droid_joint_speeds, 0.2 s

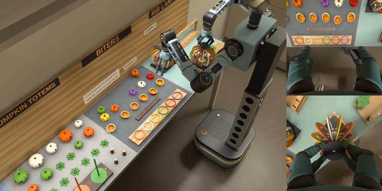R joints 98 29 -101 119 93 -80 -137, 359 -43 188, 0 0 -100, -69 -72 0, 37, tips 19 -27 130, 19 26 130, -19 27 130, -19 -27 130. L joints -57 83 85 112 97 -116 107, 338 458 339, 0 0 -100, 0 -100 0, 112, tips 19 66 131, 19 -66 131, -19 -66 131, -19 66 131. Torso joints 739. Base. Camera -385 1499 1514, 44 -50 -75, -76 -64 -2

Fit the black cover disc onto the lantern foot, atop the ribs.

[-0.02, 0.00, -0.02, 0.01, -0.04, 0.02, 0.02, 0.81, 0.000, 0.000, 0.000, 0.000, 0.000, 0.000, 0.000, 0.000, 0.000, 0.000, 0.000, 0.000, 0.00, 0.00, 0.00, 0.00, 0.00, 0.00, 0.00, 0.00, 0.000, 0.000, 0.000, 0.000, 0.000, 0.000, 0.000, 0.000, 0.000, 0.000, 0.000, 0.000, 0.000, 0.000, 0.000, 0.00]
